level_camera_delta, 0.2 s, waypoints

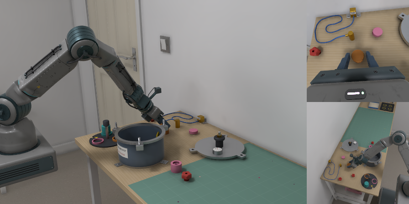R 16 598 1510, 55 77 33, 52 0 -85, 50. Camera 645, -2 31 95, 100 5 0

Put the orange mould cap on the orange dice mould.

R500500500500500500500
